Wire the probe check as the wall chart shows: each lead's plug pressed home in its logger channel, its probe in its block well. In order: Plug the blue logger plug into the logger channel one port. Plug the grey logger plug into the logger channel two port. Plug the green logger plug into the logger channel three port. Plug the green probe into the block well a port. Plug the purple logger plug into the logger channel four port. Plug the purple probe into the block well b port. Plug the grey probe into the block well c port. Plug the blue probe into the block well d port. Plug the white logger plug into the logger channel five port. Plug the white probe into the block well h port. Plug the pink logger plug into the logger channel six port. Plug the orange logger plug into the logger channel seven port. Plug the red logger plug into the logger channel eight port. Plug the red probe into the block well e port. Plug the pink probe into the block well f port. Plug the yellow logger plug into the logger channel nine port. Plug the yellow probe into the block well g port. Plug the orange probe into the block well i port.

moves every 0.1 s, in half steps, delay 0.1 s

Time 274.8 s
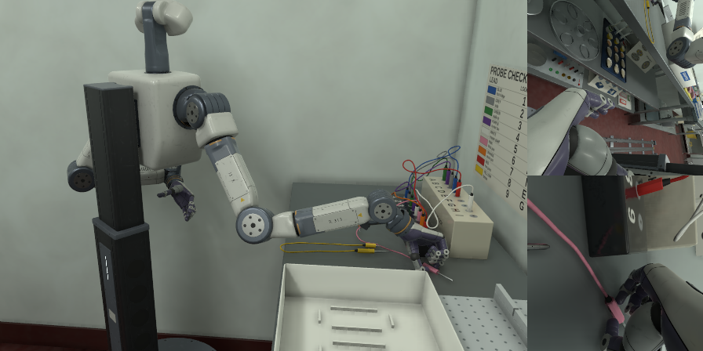C518 R609650504528583451587500550008t517530606i518563607m507543574r490540566l479539559e497626523 L426646612476504403413454520096t515512623i521394624m504394625r487393622l472396602e341628632

Ri500496500
Rt500501500i500496500
Rt500498500i500496500
Rt500500499i500498499
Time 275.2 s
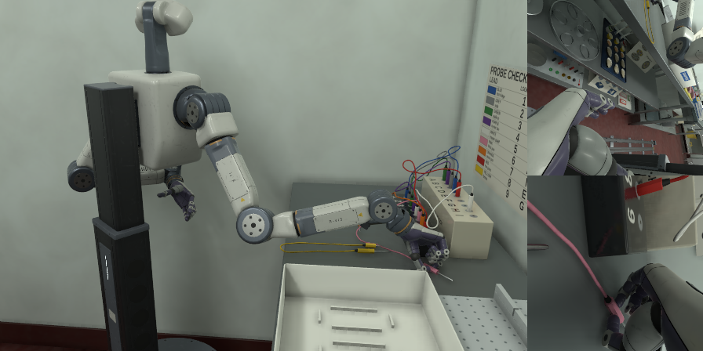C518 R609650504528583451587500550003t517533606i518559608m507543574r490540566l479539559e497626523 L426646612476504403413454520096t515512623i521394624m504394625r487393622l472396602e341628632

R500500500t501508496i501493496m500500498r500500498l500501498
Rt502516492i503488492m500500497r500500497l501500497
Rt502515492i503487492m500500497l501500497
Rt501511495i502489495m500500497r500500497l501500497
